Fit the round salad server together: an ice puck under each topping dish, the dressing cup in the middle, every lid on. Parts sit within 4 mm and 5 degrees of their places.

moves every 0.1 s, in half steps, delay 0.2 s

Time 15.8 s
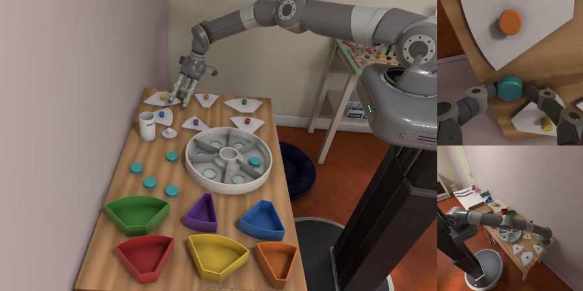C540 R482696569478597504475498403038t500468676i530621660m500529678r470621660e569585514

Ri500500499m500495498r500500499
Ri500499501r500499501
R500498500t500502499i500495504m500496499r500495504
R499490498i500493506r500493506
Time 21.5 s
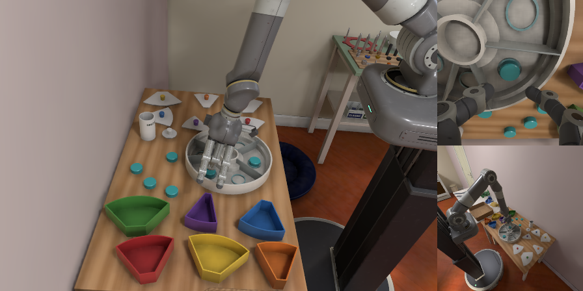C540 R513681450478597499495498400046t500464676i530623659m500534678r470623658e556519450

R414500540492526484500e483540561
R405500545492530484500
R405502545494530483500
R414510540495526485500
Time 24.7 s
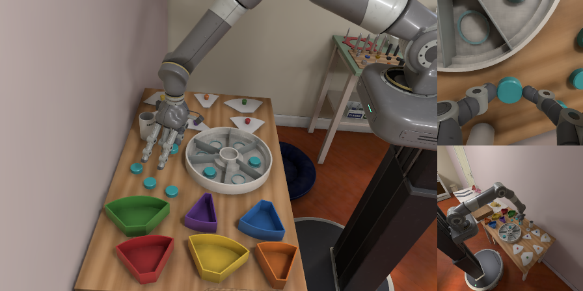C540 R480685467497600496456495410036t500468676i530617663m500528678r470618663e546543467

R589496550499544498500r500499500
R599500555499548498500r500498501
R599500555500548500500
R589500550500544500500
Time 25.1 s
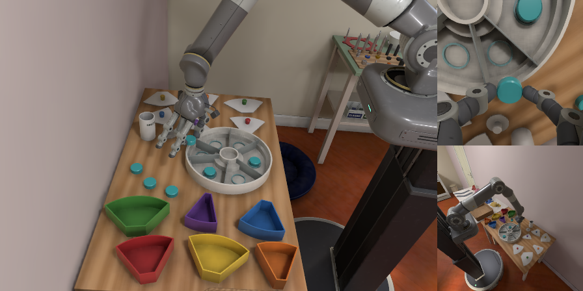C540 R497682476497600496432495427036t500468676i530613666m500528678r470614665e552532470

R576500542501536497500
R550502527501524497500
R523502513499512498500
R508500506
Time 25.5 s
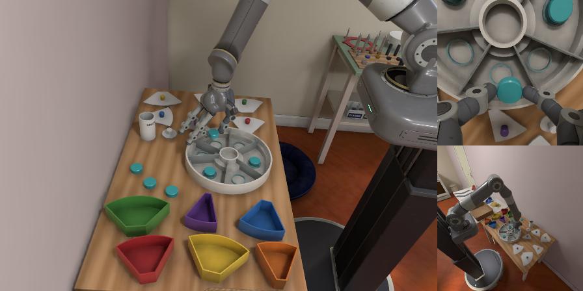C540 R515682487496600498413495451036t500468676i530612667m500528678r470613666e558524476

hold
hold
hold
R499508498
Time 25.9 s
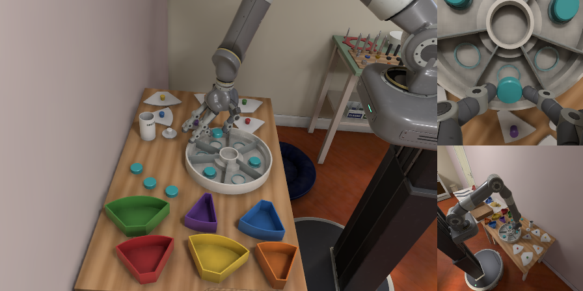C540 R517682488496600498411496454036t500468676i530612667m500528678r470612666e559523477

R499516498501502502500
R499524498
R500530500
R500528500
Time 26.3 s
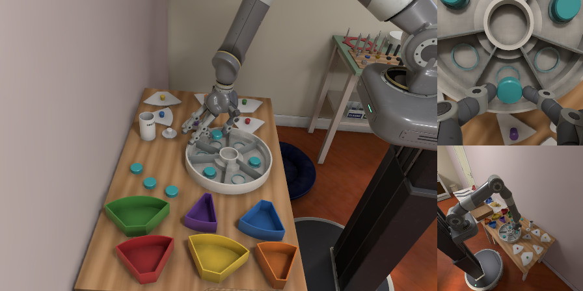C540 R517684487496600498411495455036t500468676i530612667m500528678r470612666e558525477

R500522500m500498500
R500514500t500501500m500499500
R500508500t500499500m500501500
Rt500498500m500502500
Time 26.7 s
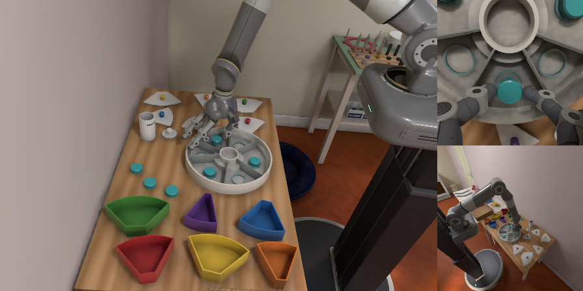C540 R517691487496600498411495455037t500468676i530612667m500529678r470612666e555529478

Rt500498500
hold
Ri500505496m500501500r500505497
Ri500508494m500501500r500508494
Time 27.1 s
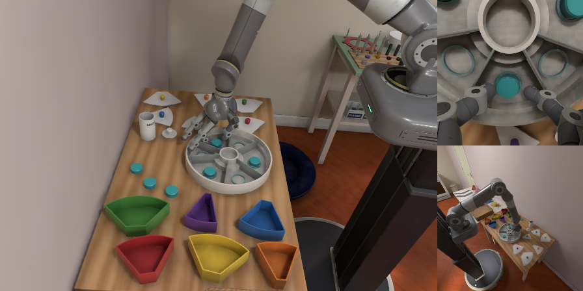C540 R517691487496600498411495455040t500467676i530612667m500530678r470612666e555530478

Ri500510492m500501500r500509493
Rr500507494
Ri500505496
hold
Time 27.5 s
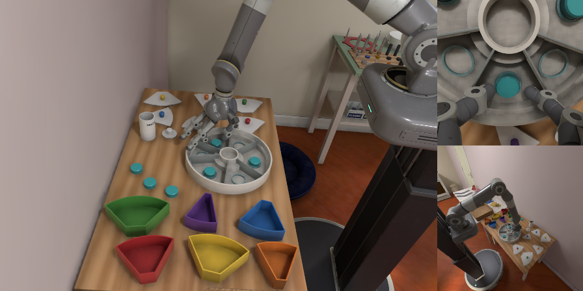C540 R517691487496600498411495455041t500466676i530621660m500531678r470621660e555530478

Rr500502499
hold
R500498500
R500490500
R500476500r500502498
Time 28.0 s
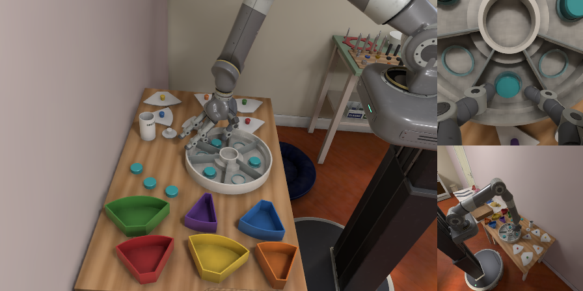C540 R517691487496600498411495455042t500466676i530624657m500531678r470625657e555530478

R500460500
R497452497500496500500t500497500m500504500
R483466489500488500500
R466488480501476502500t500497500m500503500
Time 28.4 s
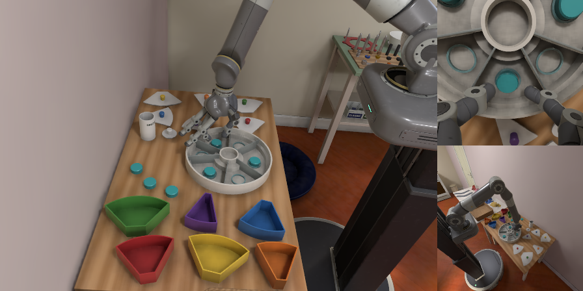C540 R517686487495600498411495455042t500466676i530624657m500531678r470623659e557526477

R440498468499458504500
R421500455498442507500
R413500449501436508500i500500499
R408502447501434510500e478534491
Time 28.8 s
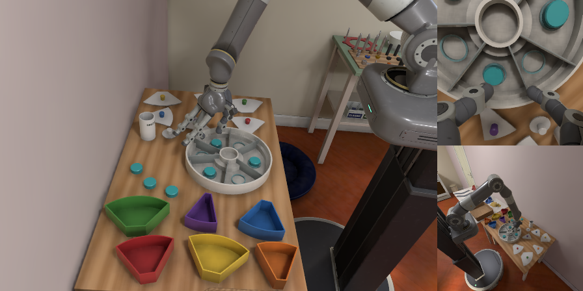C540 R509682483494600497422493438048t500463676i530624657m500535678r470623659e557525476

R407502443501434510500i500501499
R407502445502432512500i500503497
R408504447502432512500i500503497
R408506447503434514500i500505496
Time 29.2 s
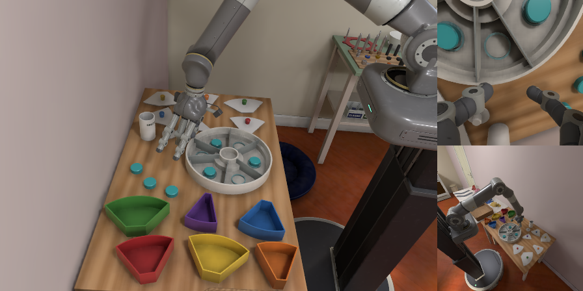C540 R491682472491599494457490410048t500463676i530621660m500535678r470623659e553532475

R408506447505434515500i500503497
R410506448505436515500
R419504454505444513500i500504496
R434504461504454511500
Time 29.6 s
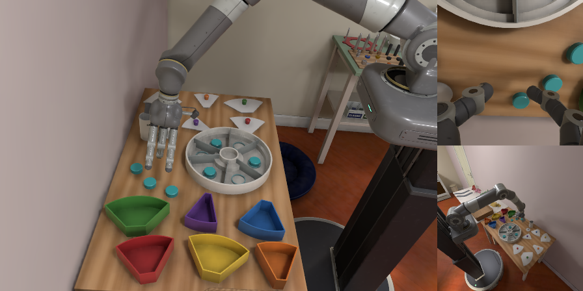C540 R468683458486598490516492402048t500463676i530622660m500535678r470623659e547545474

R457502474503470508500i500505496
R479500488502486506500i500505496
R492498496499494504500
Ri500501499
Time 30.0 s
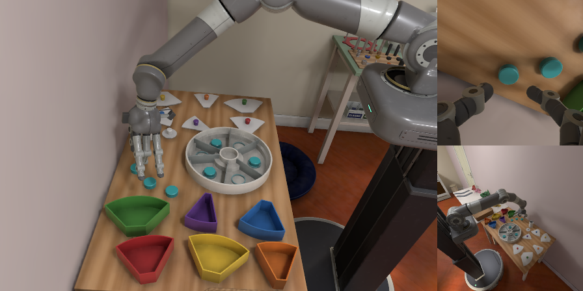C540 R453684450483598487550497413048t500463676i530622660m500535678r470623659e544557471

Ri500501499
hold
R500502500
R500506500
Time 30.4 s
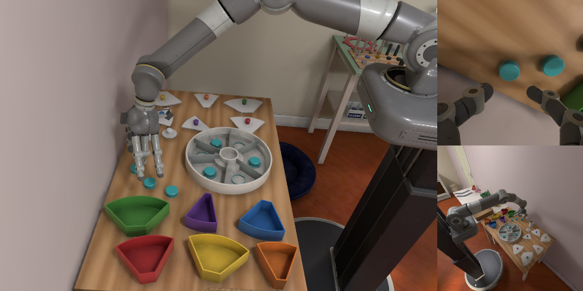C540 R452684449482597486552498415048t500463676i530624658m500535678r470623659e544558471

R501514502500502500500
R501524502
R502530499
R500532500
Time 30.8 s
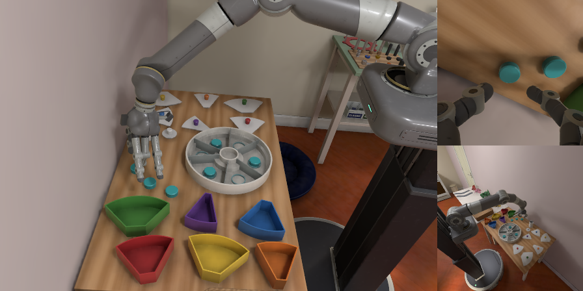C540 R452685450482597486552498414048t500463676i530624658m500535678r470623659e544559471

R500532500
R500526500
R500522500t500504500i500501499m500496500r500502498
R500516500t500505500m500495500
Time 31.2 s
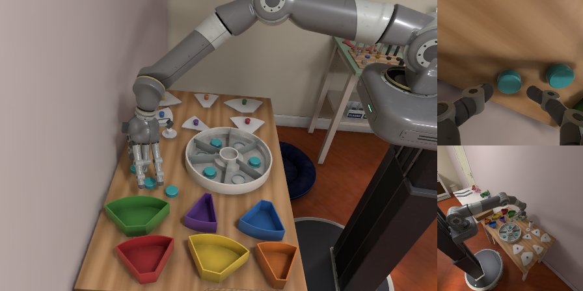C540 R453693449482597486551498414048t500463676i530624658m500535678r470623659e543565470

R500510500m500495500
R501504502t500505500m500495500
Rt500505500m500495500
R500500500t500505500m500495500
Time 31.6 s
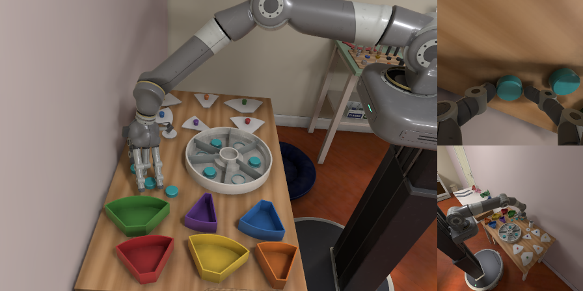C540 R452696449481597487551498414039t500467676i530623659m500530678r470622659e542568470

Rt500501500m500497499r500502498
Rt500501499i500499501m500496498r500499500
Ri500497502r500498502
R500498500i500497503r500498501
R500490500i500497502
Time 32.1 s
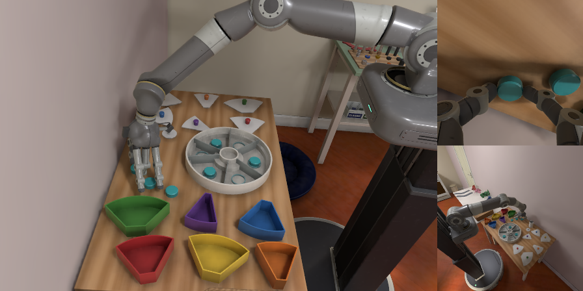C540 R452696449481597487551498414036t500469676i530622660m500528678r470619662e542568470

R504476501i500495504m500497500r500500499
R523452500500498500500
R548436498500494500500i500495503r500504497
R575444496499492498500
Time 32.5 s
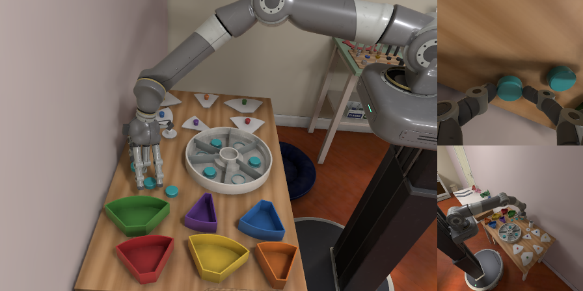C540 R453694449481597487551498414036t500468676i530618663m500528678r470614666e543566470

R598466496499490498500
R611486496499488498500
R619496495499488498500
R623500494499488498500
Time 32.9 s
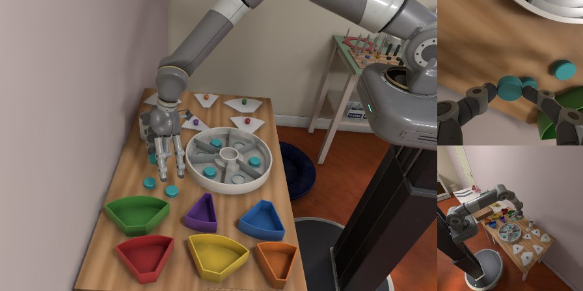C540 R471682449482597486557498418036t500468676i530613666m500528678r470617664e548545476

R624500492499486498500
R623500494501486497500
R623500494499488498500
R623502494499488498500
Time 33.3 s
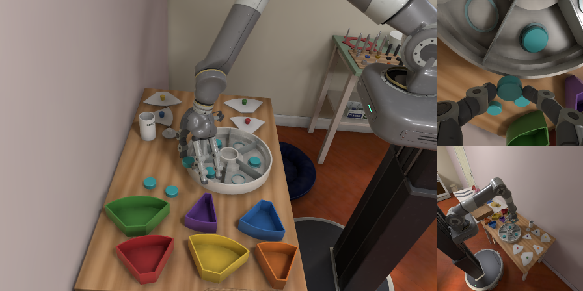C540 R495682447483597484564498423036t500468676i530613666m500528678r470617664e555531478

R623502494499486498500
R610500494499488498500
R592500496499490498500
R562500496
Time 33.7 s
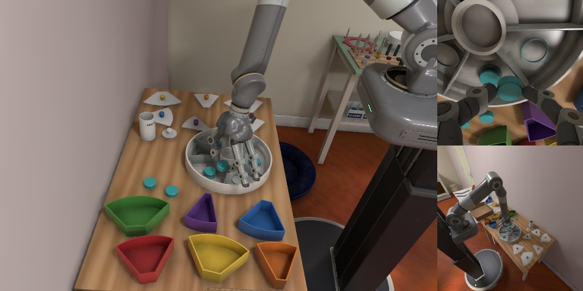C540 R523682446485597482571498430036t500468676i530613666m500528678r470617664e559521474

R529502499502498499500
R509502501
R502500499
R500498500499500498500
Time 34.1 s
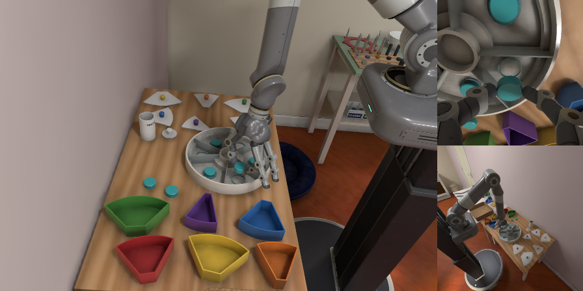C540 R537682446486597482575499433036t500468676i530613666m500528678r470617664e559517468

R500500500
hold
hold
hold
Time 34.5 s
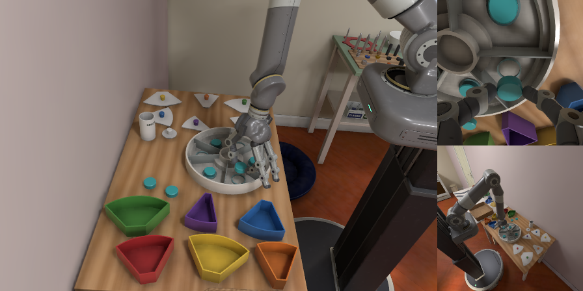C540 R538682446487597482575498434036t500469676i530613666m500528678r470617664e559517469

R501506502
R501516502
R500524500e485524501
R500528500
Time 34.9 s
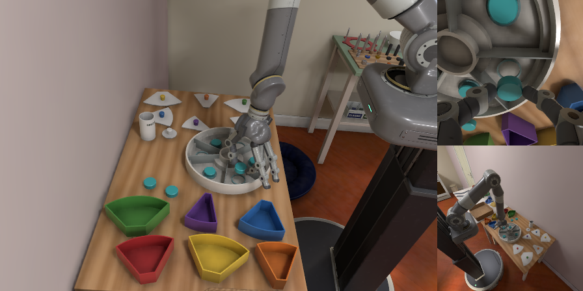C540 R538684446487597482575498434036t500468676i530613666m500528678r470617664e559518469

R501526502
R501522502i500500501m500497499
R500516500t500501500i500500501m500499500
R500510500t500499500i500499500m500501500r500501500
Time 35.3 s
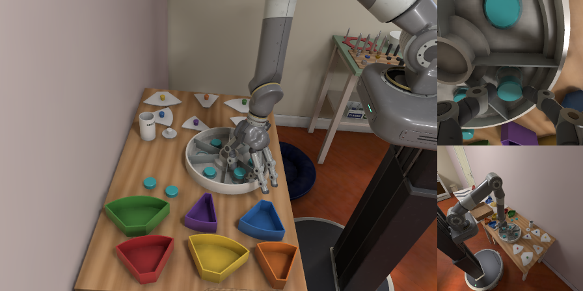C540 R538689446487597482575498434036t500468676i530613666m500528678r470617664e556523468

Rt500498500i500499500m500502500
Rt500497500m500502500
Rr500500501
Rt500499500i500505496m500502500r500503498
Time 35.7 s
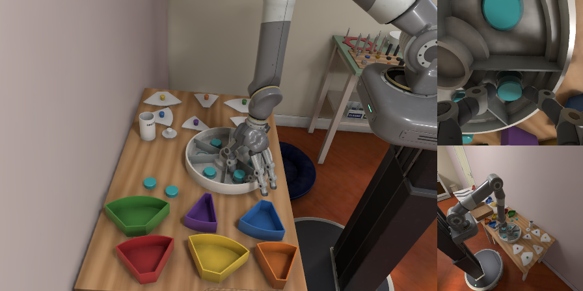C540 R538691446487597482575498434038t500468676i530612667m500529678r470617664e554526468

Ri500509494r500505496
Ri500509494r500505495
Ri500507495r500505496
Ri500503497
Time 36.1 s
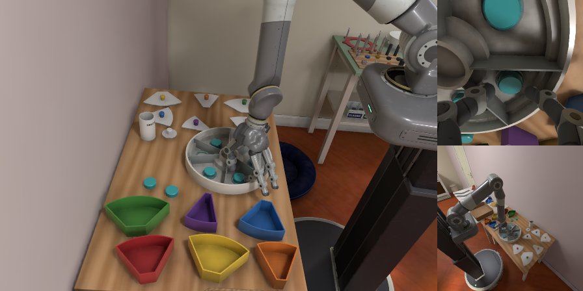C540 R538691446487597482575498434042t500466676i530619661m500531678r470620661e554526468

Ri500502498r500505496
Ri500502498
Ri500504496
R500498500r500501499
R500488500
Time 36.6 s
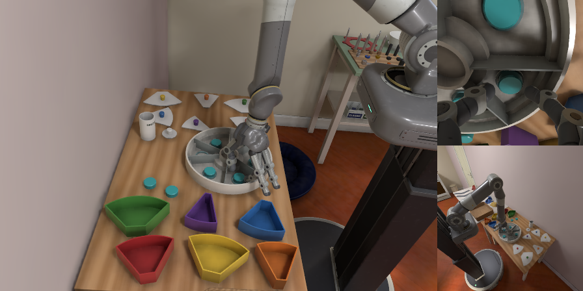C540 R538691446487597482575498434042t500466676i530622660m500532678r470624658e554526468

R500476500i500505496
R502462499
R502454499t500497500i500503497m500503500
R498466501500502500500
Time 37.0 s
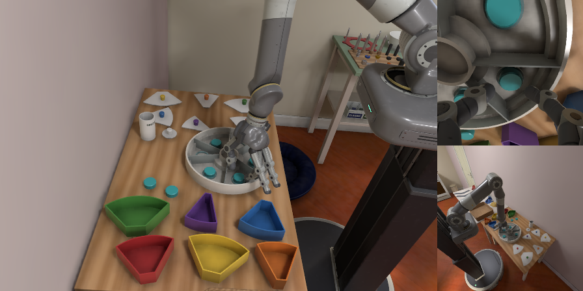C540 R538688446487597482575498434042t500466676i530622659m500532678r470625657e556523468

R492486496499508498500
R476498491498528494500
R459500486496548489500
R445500481497568486500
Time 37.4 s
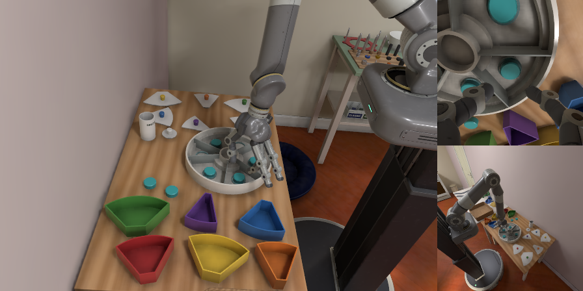C540 R537681446486597482573498431047t500464676i530625656m500534678r470625657e560517469

R433500476497582484500
R427500472497588484500
R428500474497588486500
R430500473497588486500
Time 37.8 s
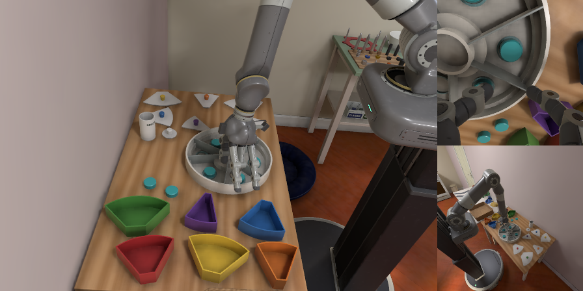C540 R525681442488598486530490405048t500463676i530625656m500534678r470625657e558519464

R428500474498588488500
R428500474501588489500
R428500474501588491500
R427502472502590493500e490536402
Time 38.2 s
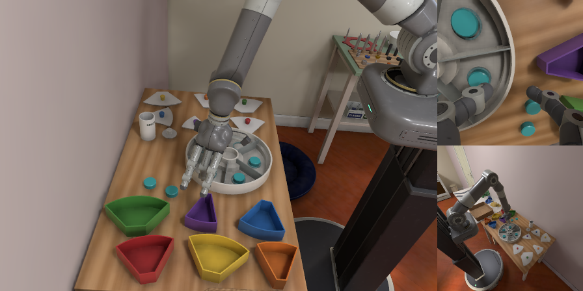C540 R509682436492599491460488409048t500463676i530625656m500535678r470625657e553522450

R430506473502588493500e490546404
R435508476502580495500e491550418
R445508481501568497500e493548435
R464508487502546499500e497534459
